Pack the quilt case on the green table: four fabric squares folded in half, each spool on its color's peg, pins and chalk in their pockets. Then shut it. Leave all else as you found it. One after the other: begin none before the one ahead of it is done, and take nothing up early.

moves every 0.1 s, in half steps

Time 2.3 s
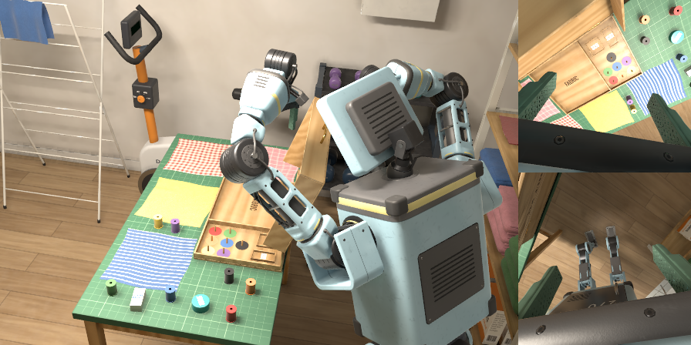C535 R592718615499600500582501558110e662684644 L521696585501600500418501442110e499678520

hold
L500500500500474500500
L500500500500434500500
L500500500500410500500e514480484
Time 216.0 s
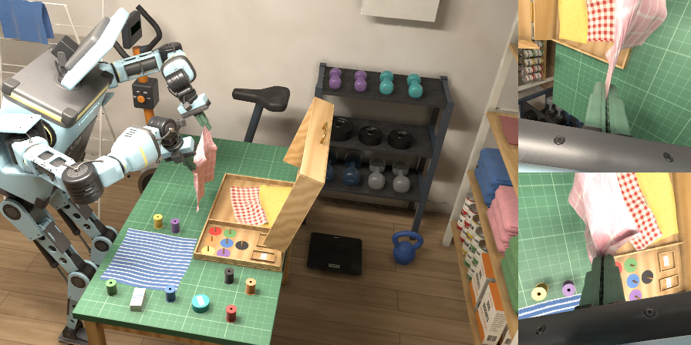C535 R454761629539588527592462490001e385725554 L463756686549587491414550514001e420716766

R495548498 L498530505e499510507
R490542498 L494530505e498504505
R487534500 L489526505
R487532500 L487530504
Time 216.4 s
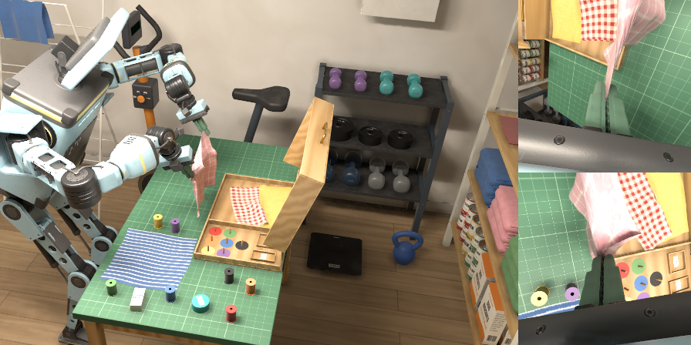C535 R452770629539588527592462490001e384728553 L461763686549587491414550514001e420718767

R485532501 L485532505
R476534501 L478534506501500502500
R468536502 L468536507
R466536503 L464538509501500502500
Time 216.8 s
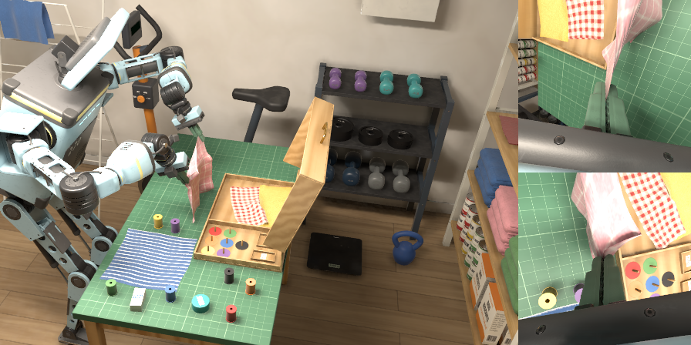C535 R447777630539588527592462490001e383731551 L455770687548587491414549514001e419721769

R464538504 L464538509502500504500
R466538503 L464538509
R463538502 L464540509502500504500
R458542505499500503500 L458546509503500505500
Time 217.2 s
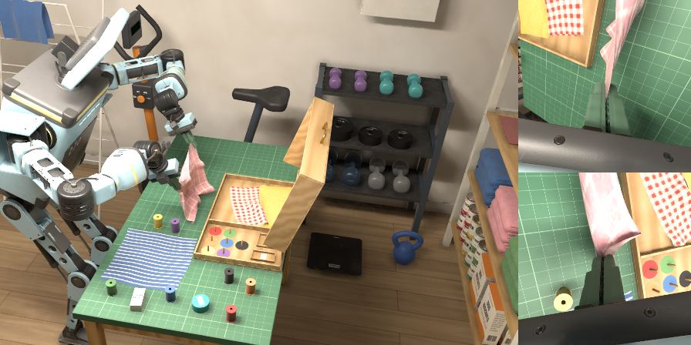C535 R439785631539588527592462490001e380735549 L447779689546589492413546515001e419725770

R453548505500500504500 L450550511502500508500
R452548506 L447552510502500508500
R452548506499498503500e490518494 L447554510503500510500e499520503
R452548506498498505500 L447556510503500510500e500520500
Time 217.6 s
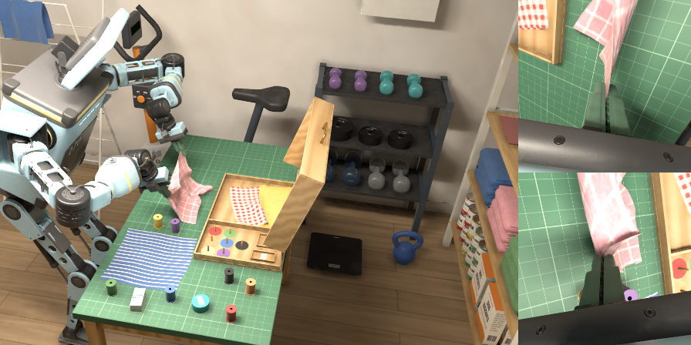C535 R430795633537589527593464490001e378740547 L436790690540591493410540515001e419731771

R452548506 L447554510503500510500
R460542504500498504500 L452548510503500510500
R466534503501498506500 L458542509503500512500
R470528503499498507500 L461540508503500512500
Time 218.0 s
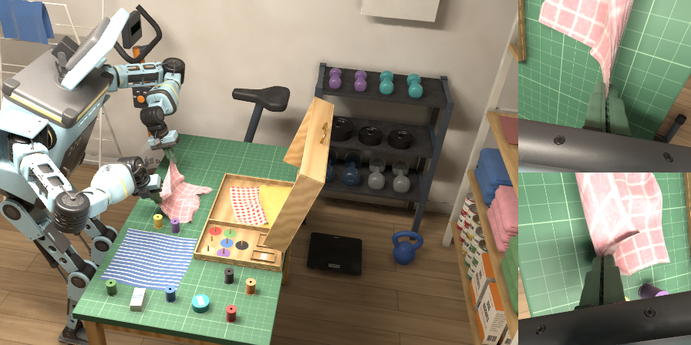C535 R421804634534590528594468491001e376745546 L426800692533594494407533515001e419736771

R473528504499496507500 L461540508502500513500
R471528505501496506500 L460540509502500513500
R470528503501498506500 L460540509503500512500
R470528503499498507500 L459540507503500512500
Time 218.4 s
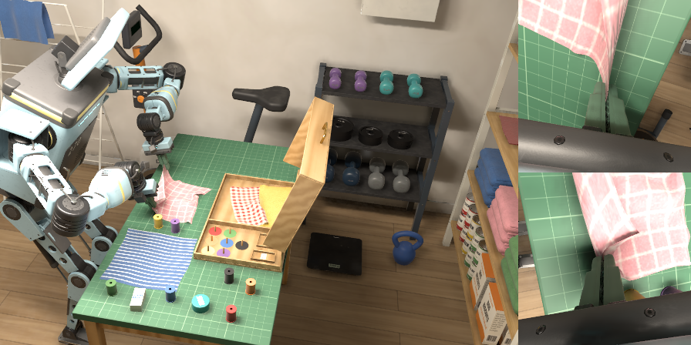C535 R416809635530591529596471492002e375748546 L419808693526597496405526516001e418742771

R472526502499498507500 L463536507503500512500
R483516502500498504500 L477522507502500508500
hold
R499502498 L496502502
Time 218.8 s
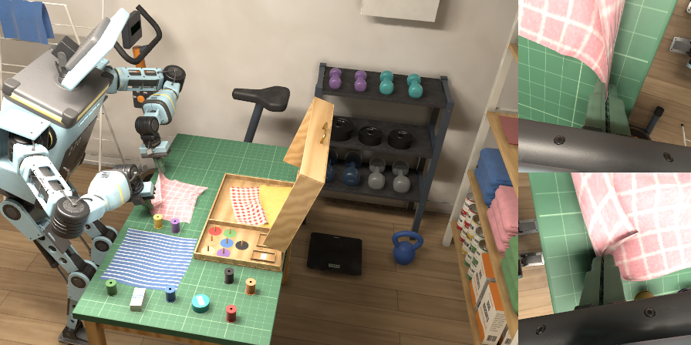C535 R413812636527592530596474493002e374750546 L414812694521598496403521516001e418745771

hold
R499502498
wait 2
R499500498500500500510
R499500498500500500509
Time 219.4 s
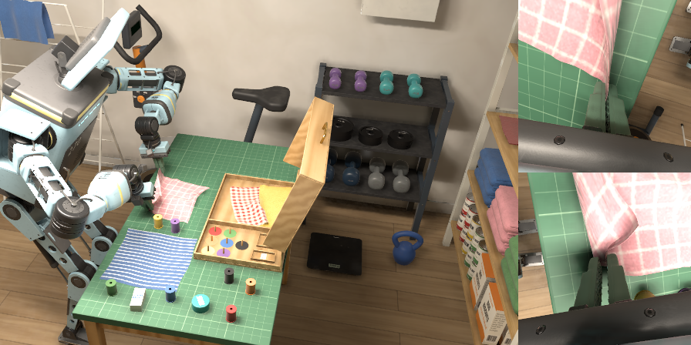C535 R413812635527592530596474493009e374750546 L414813694521598497403521516001e418745771

hold
hold
R500500500498500501510
hold
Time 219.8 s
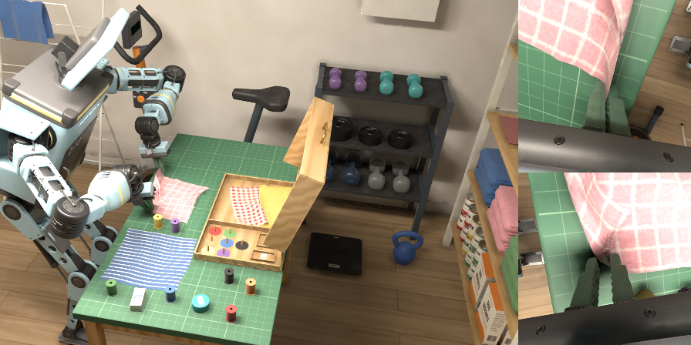C535 R413812635526592529596475493020e374750546 L413813694520598497403521516001e418745771

hold
hold
R496492500498500501505
R490474498494500501500
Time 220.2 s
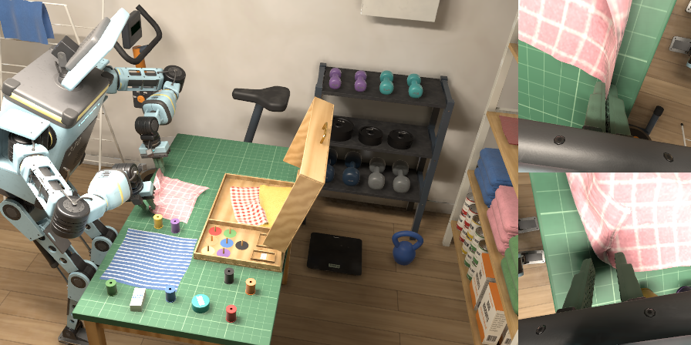C535 R412812635526592529597475493026e375750546 L413813694520598497403521516001e418745771

R486462498490500503505e516468506
R486458498489500501500
R497454504488502503504
R517448512487506506500
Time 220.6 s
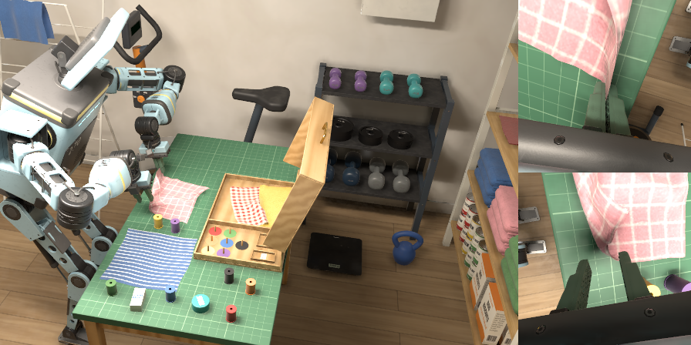C535 R411801635524595520597476494035e379743548 L413813694520598497403521516001e418745771

R532442520486508509504
R535442521485510510500
R535440521485510510504
R535440521486510509500
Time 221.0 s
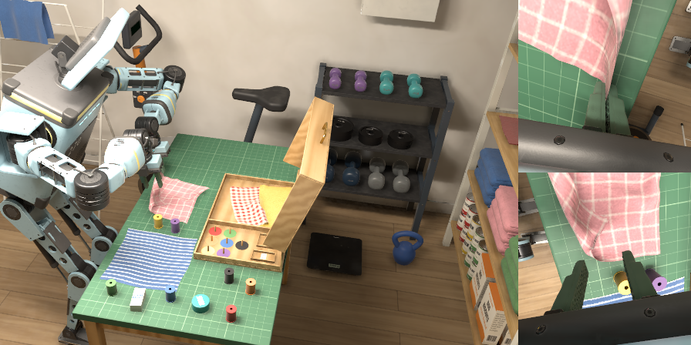C535 R417789639519598509598481490043e389734559 L414813694520598497403521516001e418745771

R535440521486510509504
R536442518486510507500
R528456515489508505500e522462540
R512480507 Le502492499
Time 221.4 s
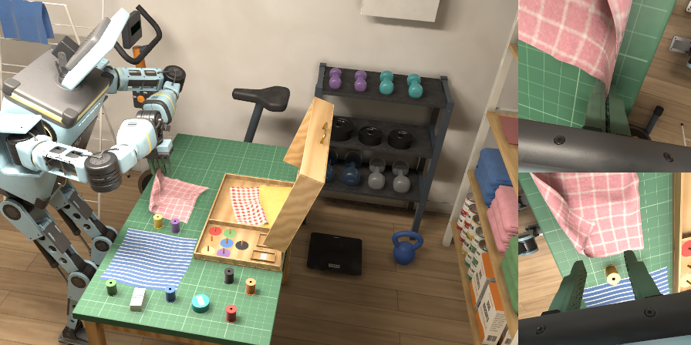C535 R425777644514599498598486484047e396725569 L413813695520598497403521516001e418745771

R503496501
hold
hold
hold
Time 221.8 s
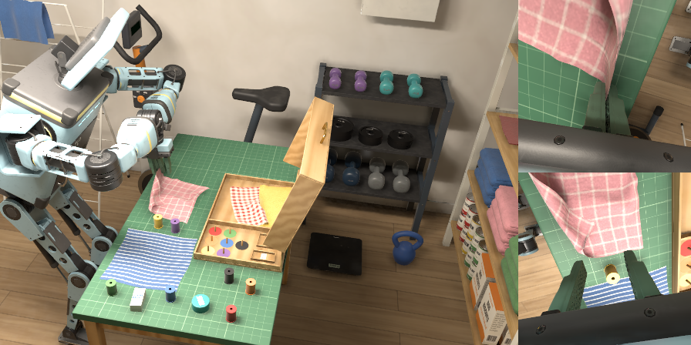C535 R425777644514599498598486484047e396724570 L413813694520598497403521516001e418744771

R507530501500500504490
R517562503502500508480
R521574503502500508500
R522572505502500508489
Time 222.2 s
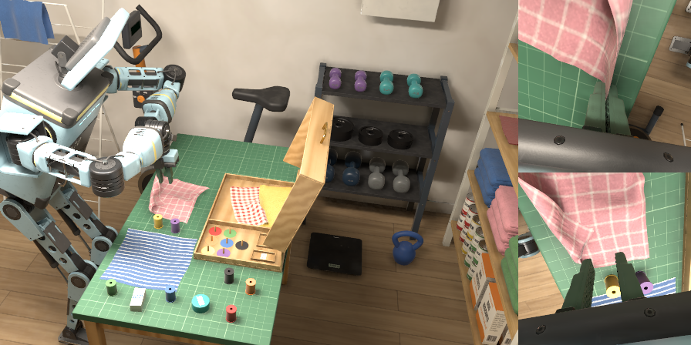C535 R428789644508600499598491484019e397731571 L414813694520598497403521516001e418744771

R521570506502500508500
R518570505502500508492
R520570504502500508500e506534517
R520568504502500508500
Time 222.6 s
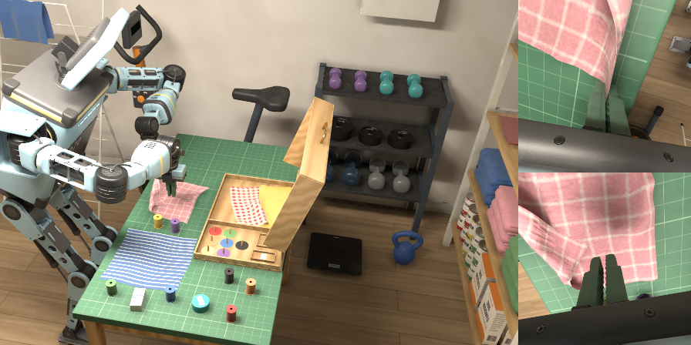C535 R432803645502600500599498484005e399740575 L413813694520598497403521516001e418744771

R512554501
R503540501
R500534500500502500500 L500500500
R498530501
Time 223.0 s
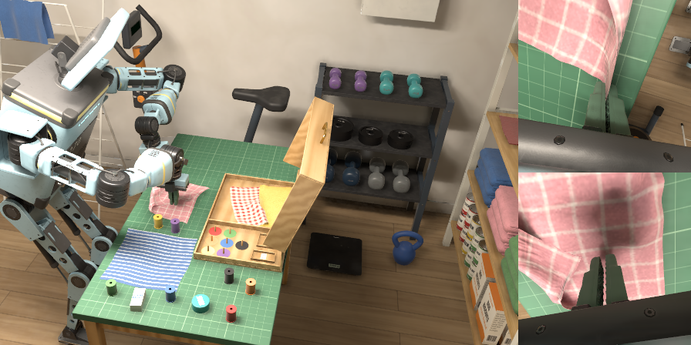C535 R433814645500600500599500483005e399745577 L413812694520598497403521516001e418744771

R482518500
R466504499
R460500500
R460500500
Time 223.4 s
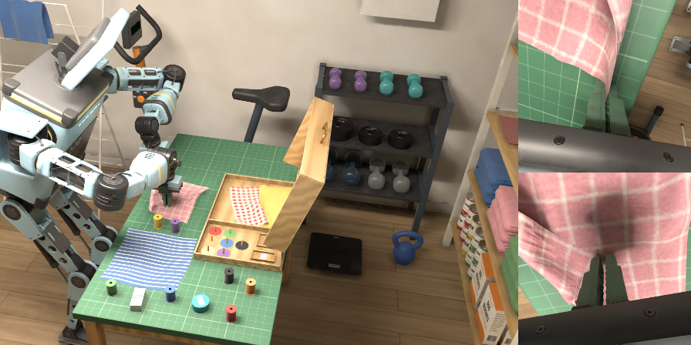C535 R426816645500600500599500483005e398747575 L414813694520598497403521516001e418744771

R460500500e494496487
R460500500e494494487
R460500500
R458500500
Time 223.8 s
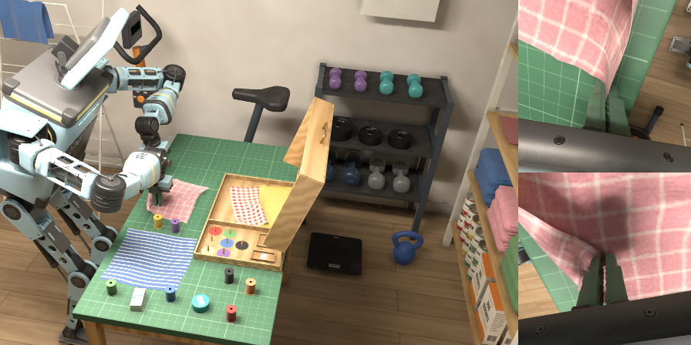C535 R417816645500600500599500483005e396747572 L414813694520598497403521516001e418744771

R460500500
R460500500
R459500498500500504500
R459500498502500508500
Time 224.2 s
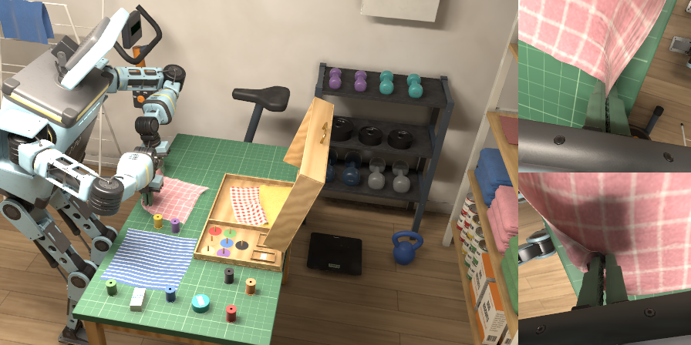C535 R408816645499600500599501483005e395748570 L414813694520598497403521516001e418744771

R458500500503500510500
R458498500501500511500
R459498498501498511500
R457500499503498510500e496500493
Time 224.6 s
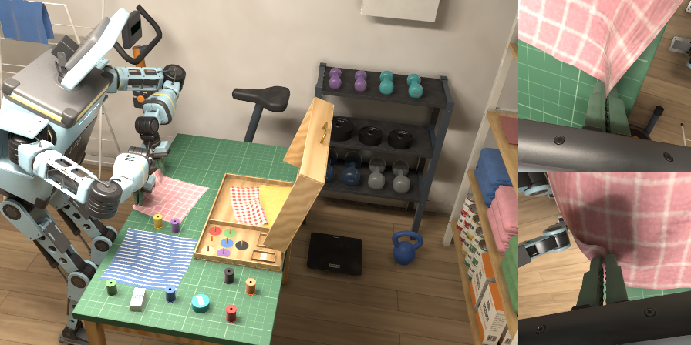C535 R399815645491600501598509484005e393749568 L414813694520598497403521516001e418744771

R459500498502500508500
R462494499502500508508
R479472494501500506500
R497446490499500503514
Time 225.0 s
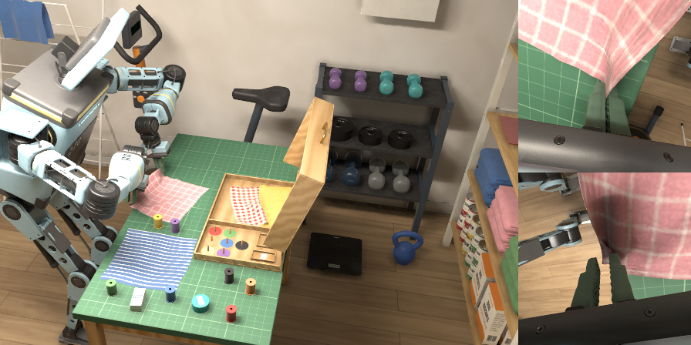C535 R393811644486599502598514484020e393748566 L414813694520598497403521516001e418744771

R507434488
R513436489500500500508
R532448484500500496500
R550462480499500489509
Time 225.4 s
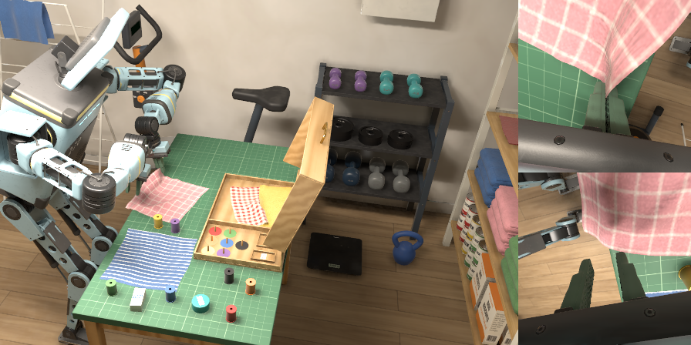C535 R398798641489599502598511484036e392741563 L414813694520598497403521516001e418744771

R560466477498500487500
R563466478497500488509e497468495
R562468481497500488500e498468496
R557470481498500487500
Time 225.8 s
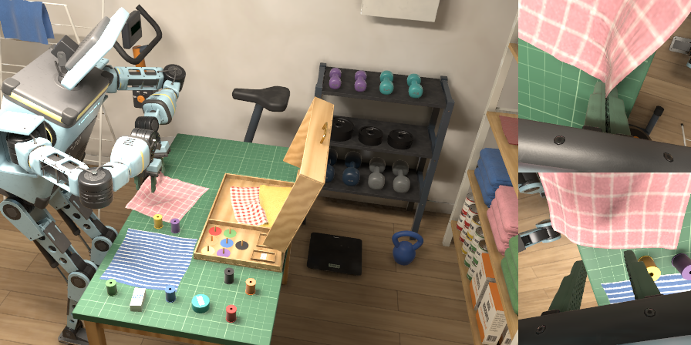C535 R412791636498600500599502484046e391734562 L414813694520598497403521516001e418744771

R534482488
R511494495
hold
R500500500
L500500500500500500510
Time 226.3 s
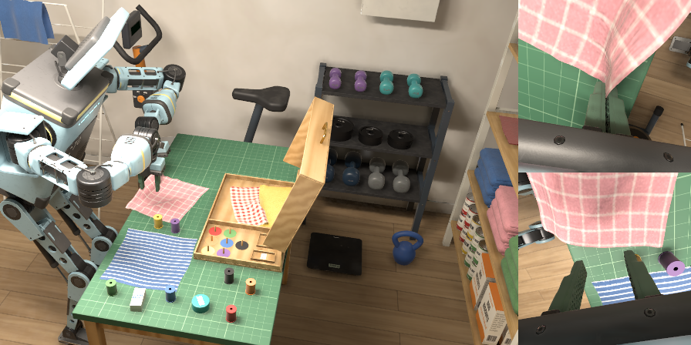C535 R414789635500600500599500484046e391733561 L414813694520598497403521516001e418744771

L500498500501500502500
L498498501500500504515
L498498501500500504500
R501500502500500500497 L498496501501500506503
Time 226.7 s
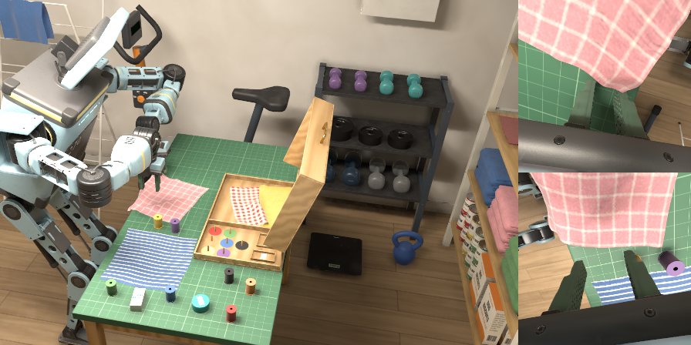C535 R414789635500600500599500484046e391733561 L413812695518598497403518516023e418743771

R502498504 L497482499502500508500
R502496504500500500497 L496468500502500513503
R503494505 L494460501503500514500
R505494506499500498493 L500460500503500512497
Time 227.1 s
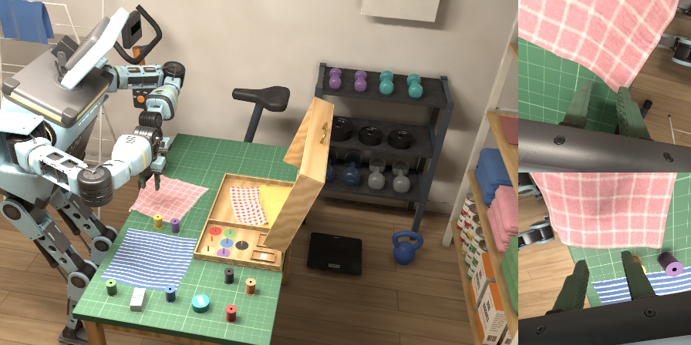C535 R415789636500600500599500484040e391732562 L412806695510599498402510516030e418740771

R513494509499500494500 L522456489500500504500
R522492509498500492493 L547450477499500498497
R527492509499500489500 L558448472500500496500
R528492511498500487494 L558446472499500494496
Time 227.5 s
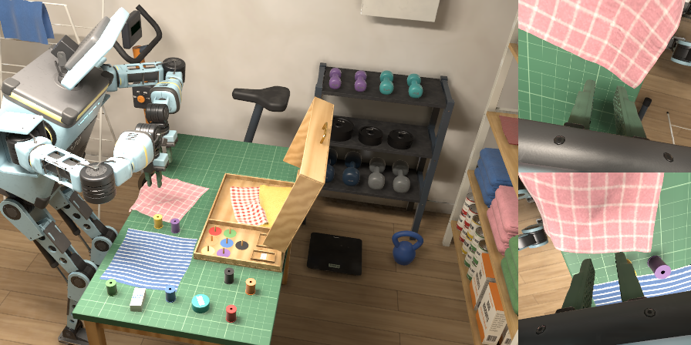C535 R419787638506600499599494484026e393731564 L421796691509600498402510516024e420734768

R526492512498500487500 L558446472499500494500
R523492511498500487500 L553452476499500494500
R514496506 L532472484e505478488
L511490495
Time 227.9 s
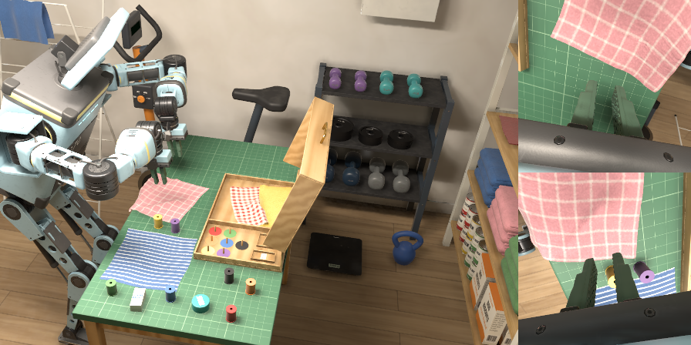C535 R424786640514599498598486484020e394730566 L431786685513599498402513516020e422728764

R500500500
hold
B501500500
B509501500
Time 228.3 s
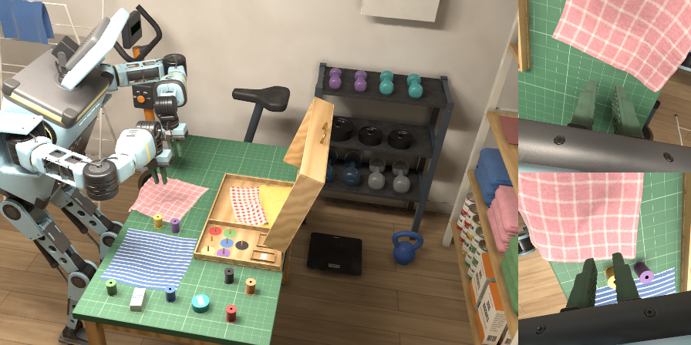C535 R424785640514599498598486484020e395730566 L431786685513599498402514516020e422728764

B523503500
B538505500
B549507501
B554507501
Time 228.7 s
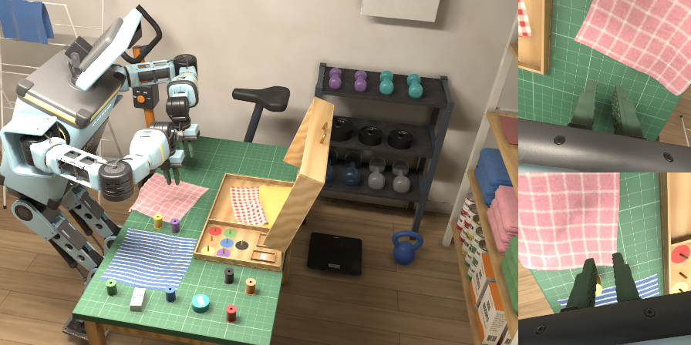C535 R435785640514599498598486484020e409730566 L443786685514599498402514516020e437728764

B553507500
B545506500
B533504500
B518502501
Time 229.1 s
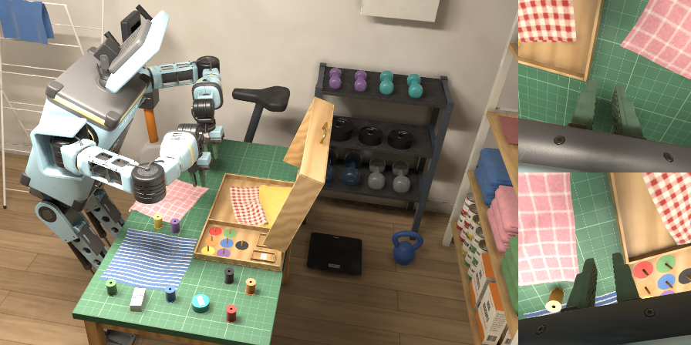C535 R460786639513599498598486484020e430730565 L467786684513599498402513516020e457728763

hold
hold
hold
L502500499
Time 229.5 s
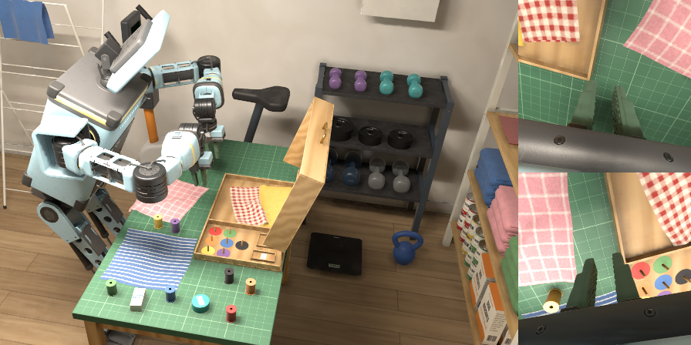C535 R460785639514599498598486484020e431730565 L467786685514599498402514516020e458728763

hold
hold
hold
hold
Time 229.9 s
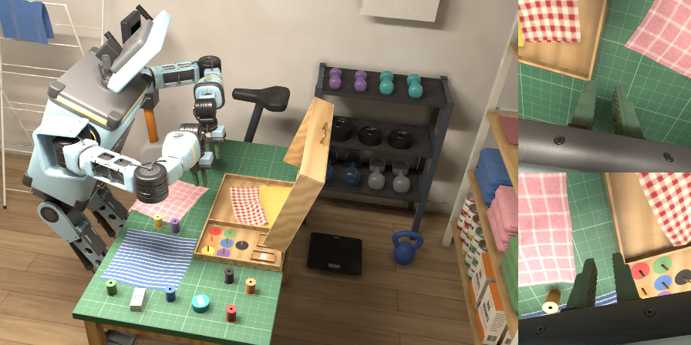C535 R460786639514599498598486484020e431730565 L467786684513599498402514516020e458728763

hold
hold
R534506483 L528506484
R567512468 L555512467
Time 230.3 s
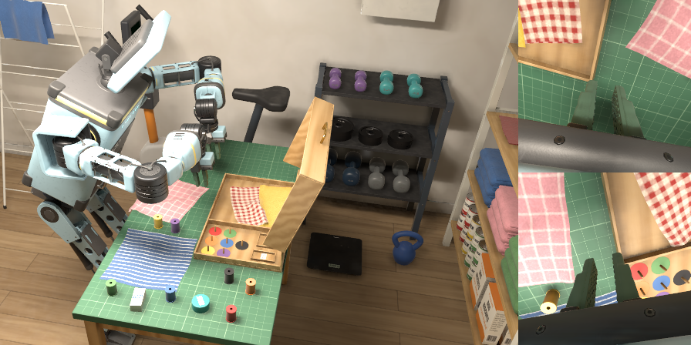C535 R463786638514599498598486484020e431731565 L470786683514599498402514516020e459728762

R578518460 L565516460
R578518460 L564516462
R579514461 L563514465
R578512464499502498500e508502512 L562514463
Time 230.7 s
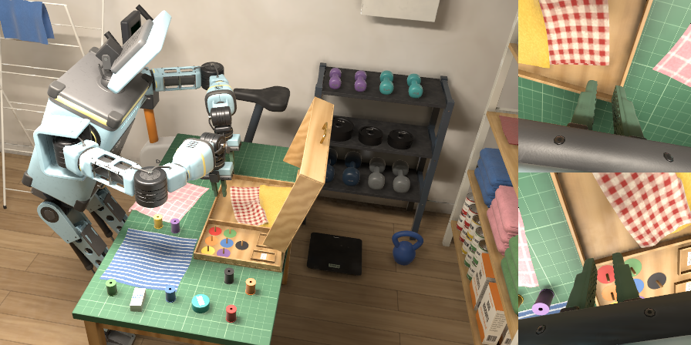C535 R480789629513599498598487484020e431733565 L484789674513599498402513516020e462731752

R579516461e510502515 L564514462
R574514464e508506516 L560514464
R544508476e505504511 L538506477
L512502492
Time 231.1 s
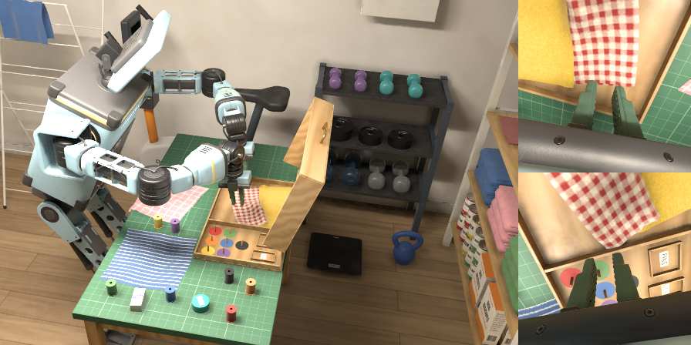C535 R495792622513599498598487484020e433734568 L496792667513599498402513516020e463732742

hold
R499498503
R501504502500500500494 L498504501500500500495
R505526506500500504500 L494524501500500504500
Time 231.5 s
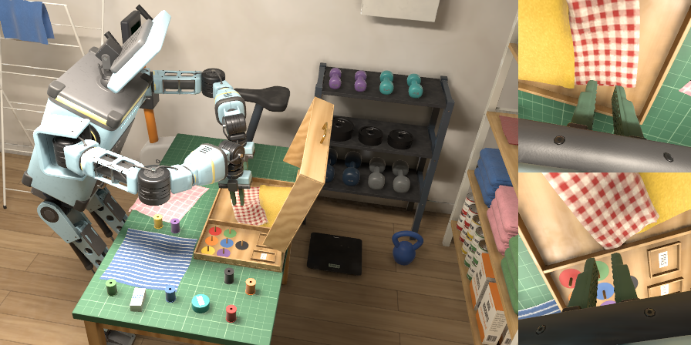C535 R495792622513599498598486484014e433734568 L496792667513599498402514516018e463733742

R509548514501500511495 L487546502503500510491
R509558518502500513500 L486558503503500512500
R509556518503500512500 L485558501502500513500
R510556515503500510500 L482556500502500513500
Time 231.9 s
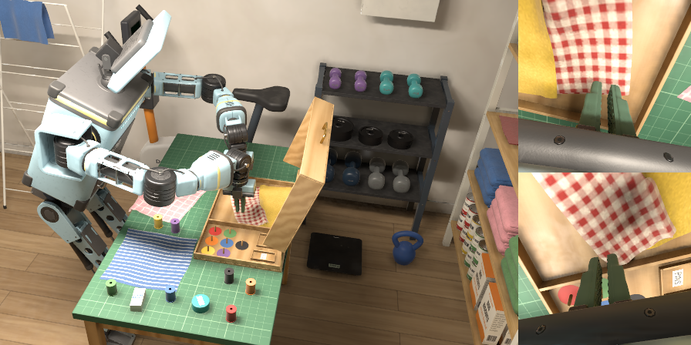C535 R497804625505600499599495484009e436741575 L493804668505600499401505516009e463739740

R509554514501500511500 L484552499501500511500
R504538509 L492538502501500506500
R502518504501500502503 L496522502501500502503
R500510500500500500503 L500512500500500500503
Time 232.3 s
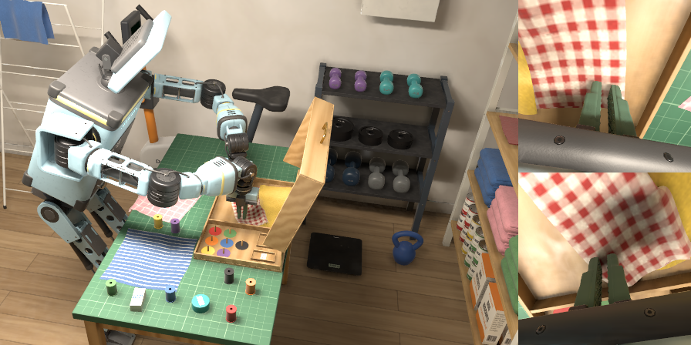C535 R498812627500600500599500484012e437746580 L491812668500600500401500516012e463744739

R500510500500500500495 L499510498500500500495
R500512500 L500512500
R500510500 L500512500
R500506500
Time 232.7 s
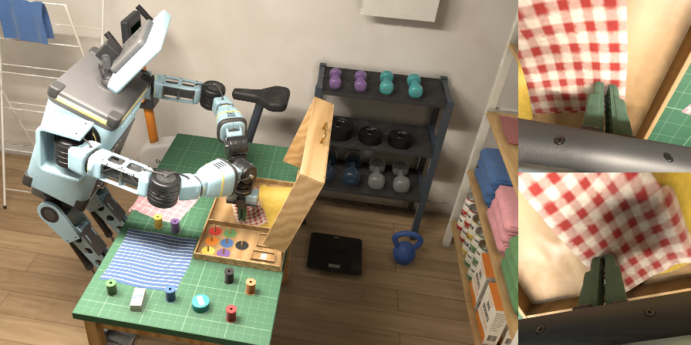C535 R498814627500600500599500484004e437747581 L491815668500600500401500516004e463745738

R500506500 L500502500500500500497
hold
L502502499500500500507
R500506500500500500500
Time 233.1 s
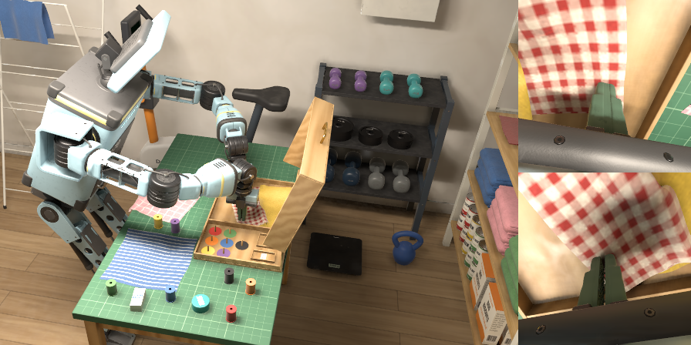C535 R498814627500600500599500484004e437747581 L490815668500600500401500516000e463745738

hold
L500502500
hold
L500504500
R495506503500498500500 L499504503500498500500
R487506504500494500500e497496490 L497504508500494500500
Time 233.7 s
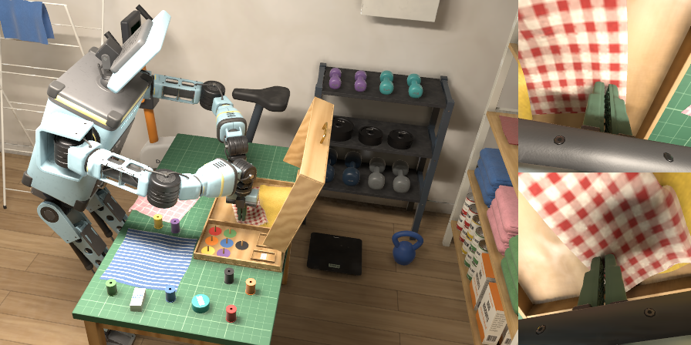C535 R497814628500600500599500484004e437747581 L490815668500600500401500515004e463745738

R479506508500490500500e497496488 L496504511500492500500
R476506510501490502500e494502487 L495504513500490500500
R476506510501490502500e495502489 L495504513500490500500
R476506510500488500500e497500488 L495504513500490500500
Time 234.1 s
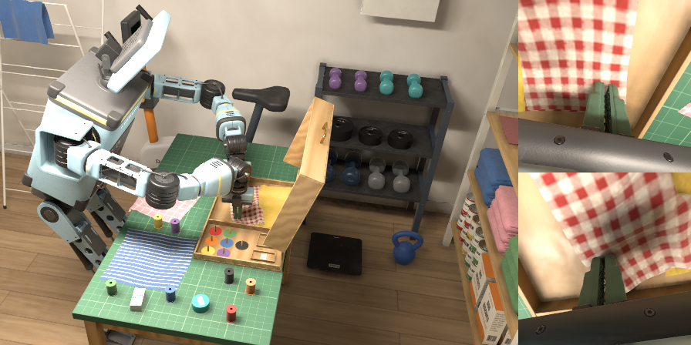C535 R494814629500600500600500490004e436746578 L490815670500600500400500509004e462745741

R476506510500488500500 L495504513500488500500e499496512
R475506508501490502500 L495504513501488502500
R478506509501490502500 L495504513501490502500
R479506512501490502500 L495504513502490499500
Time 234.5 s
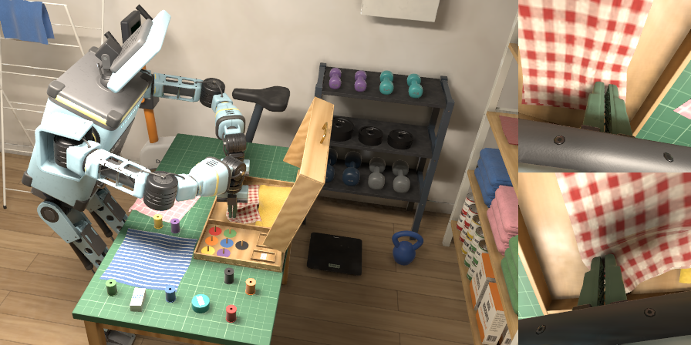C535 R488814631501600500600499499004e435746576 L488815672500600499400500500004e462745744

R478506513500490500500 L495504513502490499500
R478506513500488500500 L496504515500490500500
R478506515499490503500 L498504514500488500500
R478506515499490503500 L497504512500488500500
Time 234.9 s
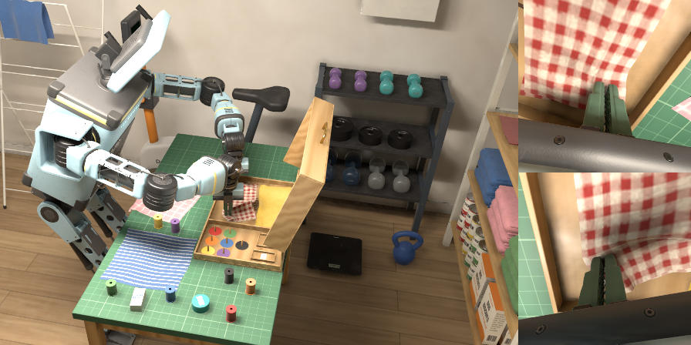C535 R485814634501600500600499507004e435746576 L487815674500600499400500494004e462745746

R478506515501490502500 L495504513500490500500
R478506513500490500500 L495504513501490502500
R483506511500492500500 L496504511503492501500
R491506504 L498504505502496499500
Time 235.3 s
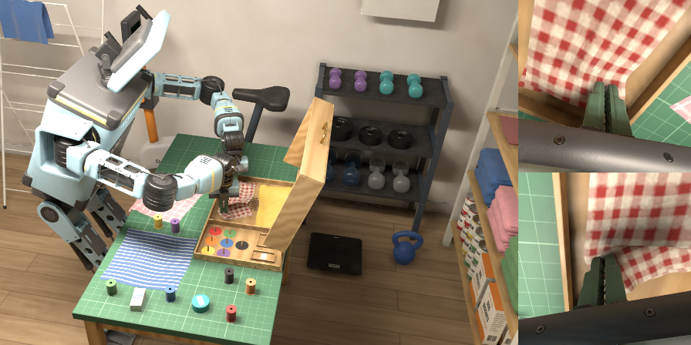C535 R480814637501600500599499514004e435746575 L486815677500600500401500486004e461745749

R496506500501498502500
hold
hold
R497508499499510503500 L501504502500510500500
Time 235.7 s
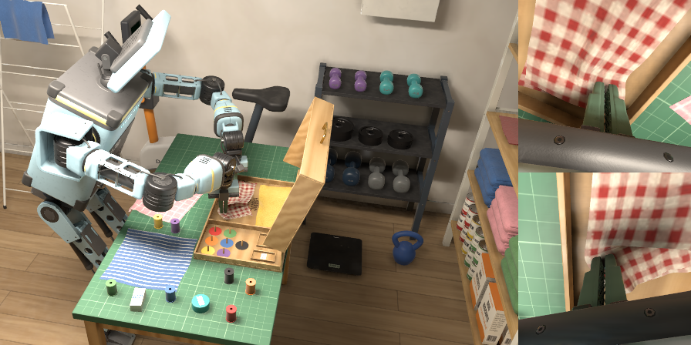C535 R480814637501600500599499515004e435746575 L486815677500600500401500485004e461745749

R497508499499522503500 L501504502501518502500
R496506497501526502500 L501504502501522502500
R498506496500526500500 L501504502500524500500
R498508496500526500500 L499504503500524500500
